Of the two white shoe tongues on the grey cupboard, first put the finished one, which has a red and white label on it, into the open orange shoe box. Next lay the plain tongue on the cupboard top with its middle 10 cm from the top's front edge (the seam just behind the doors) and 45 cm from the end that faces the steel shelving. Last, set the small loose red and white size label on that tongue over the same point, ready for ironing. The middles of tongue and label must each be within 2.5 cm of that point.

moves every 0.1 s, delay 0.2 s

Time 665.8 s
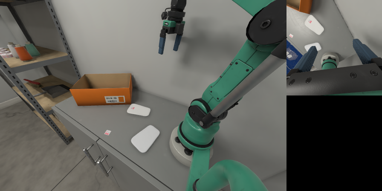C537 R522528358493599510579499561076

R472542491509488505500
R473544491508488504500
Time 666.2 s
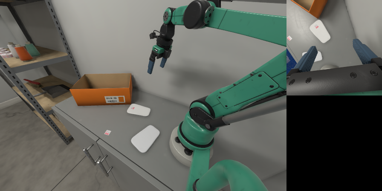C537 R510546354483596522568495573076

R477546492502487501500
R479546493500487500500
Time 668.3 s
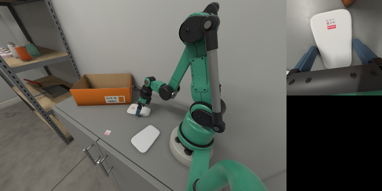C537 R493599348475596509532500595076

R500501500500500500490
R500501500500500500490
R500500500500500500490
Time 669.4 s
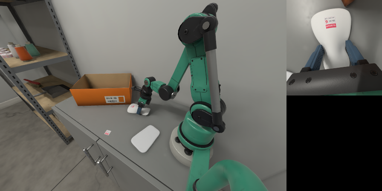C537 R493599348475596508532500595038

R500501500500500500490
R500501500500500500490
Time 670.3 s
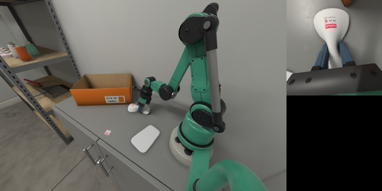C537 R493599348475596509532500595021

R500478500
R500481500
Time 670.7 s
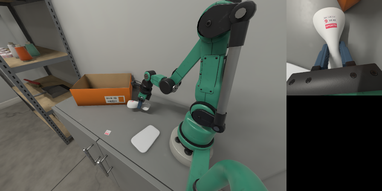C537 R493592348475596509532500595021

hold
hold
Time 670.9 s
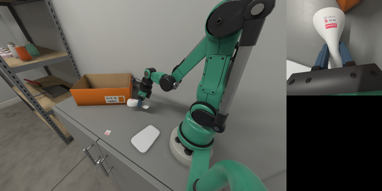C537 R493589348475596509532500595021

R500499500
R500494500501501501500
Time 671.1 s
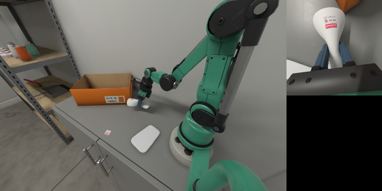C537 R493589348475596509532500595021

R500486500502501501500
R500473500504502501500
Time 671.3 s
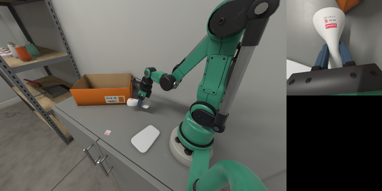C537 R493588348475596509532500595021

R500461500507502502500
R499453501508503503500
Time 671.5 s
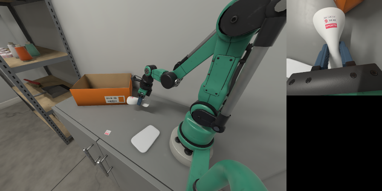C537 R493584348474596511533498594021

R498447502509504504500
R492447507508504503500
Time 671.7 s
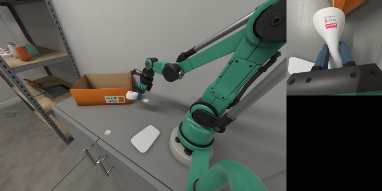C537 R493578348473595515534495594021

R485453514507504502500
R474465524504504502500
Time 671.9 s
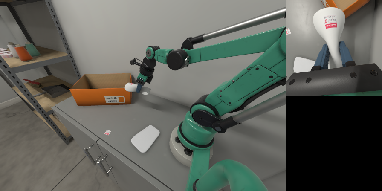C537 R493567349471593522537490592021

R465478532501503501500
R460489537499503500500
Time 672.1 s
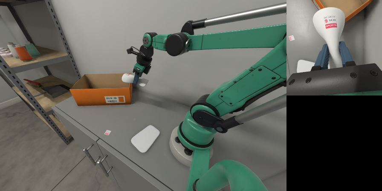C537 R490556351471592527540486591021

R460497537498503499500
R460500537497503499500
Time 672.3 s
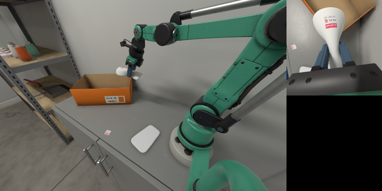C537 R480551360471591529543485589021

R460502537497503499500
R462507535496503499500
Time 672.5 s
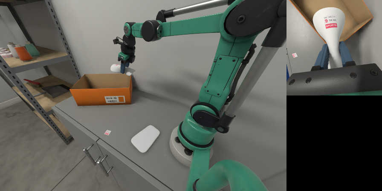C537 R472550368473592527544487589021

R464514533496502498500
R473529526495502496500
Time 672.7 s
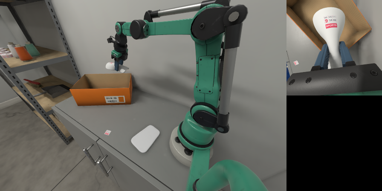C537 R464551375474593526546489588021

R484544516494501495500
R491553508494501495500
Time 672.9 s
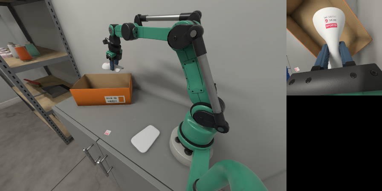C537 R456554382477595523547491588021

R496554503495501495500
R498553501495500494500
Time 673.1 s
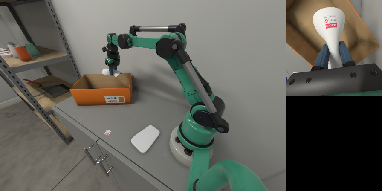C537 R454565385481596518548493588021

R499549501495500495500
R499541501496500496500
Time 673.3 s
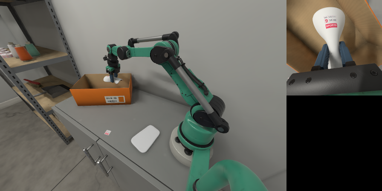C537 R453577385485598515548494587021

R500531501497500497500
R500521500
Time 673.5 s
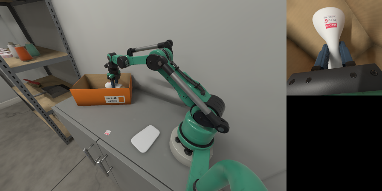C537 R453587385488599511548496588021

R500515500500500500540
R500509500500500500540
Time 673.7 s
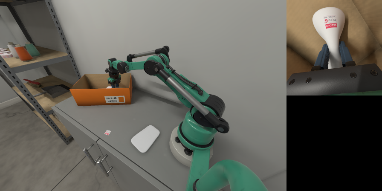C537 R453593385490599510548496588021

R500503500500500500540
R500500500500500500540
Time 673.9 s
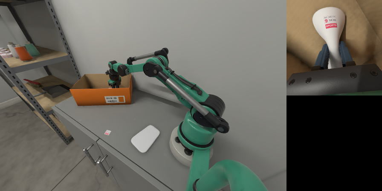C537 R453596385490599510548496588021

R500500500500500500540
R500500500500500500529
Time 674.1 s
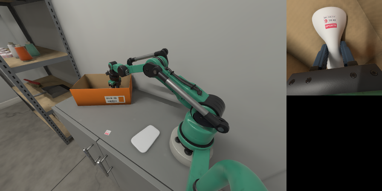C537 R453596385490599510548496588036

hold
hold
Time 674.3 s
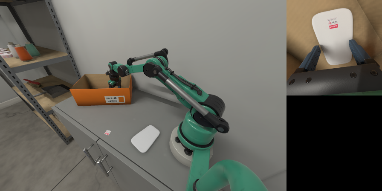C537 R453596385490599510548496588072

hold
hold
R500493500
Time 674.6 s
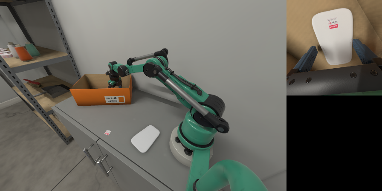C537 R453596385490599510548496588076

R500485500
R500473499502500502500
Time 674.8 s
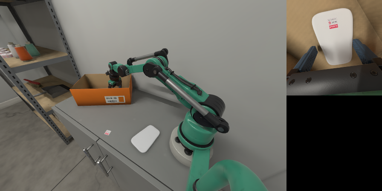C537 R453596385490599510548496588076

R500462499504499505500
R501453498506498506500
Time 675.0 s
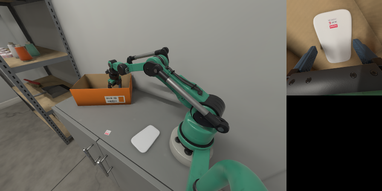C537 R453593385490599510548496588076

R502448496508497507500
R506452487508495507500
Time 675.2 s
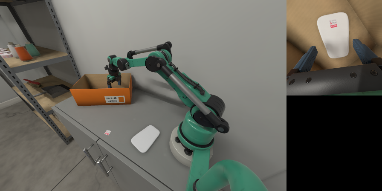C537 R453585385487598512547495588076

R511459476508492507500
R516475465506490505500
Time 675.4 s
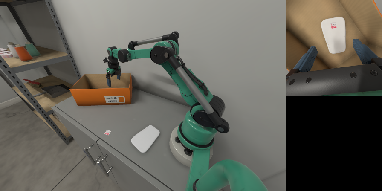C537 R453574384482597518546493589076

R520489457505489502500
R522498452504488500500
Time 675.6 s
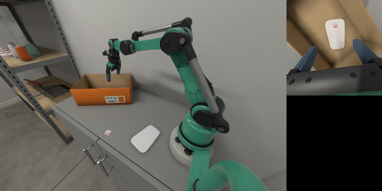C537 R456564379475594522541489591076

R523502451503487499500
R523506452502487497500
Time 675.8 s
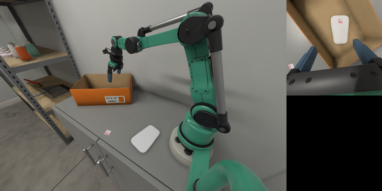C537 R459562373472593523536488593076

R523511452502487494500
R521516455501487490500
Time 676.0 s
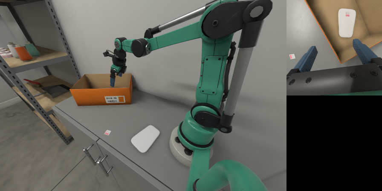C537 R465562360469592524525484595076

R520519458500487486500
R518521462498488485500
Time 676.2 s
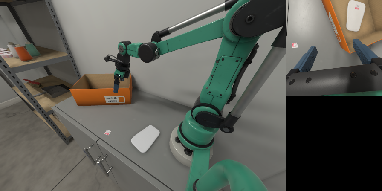C537 R470564349470593523515481597076

R515522468497490484500
R513523472497491483500
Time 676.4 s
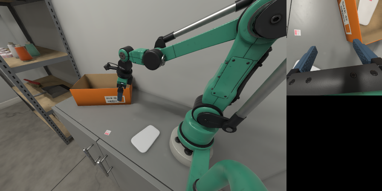C537 R474568340477595521503480598076

R512524474496491483500
R511523476495491484500
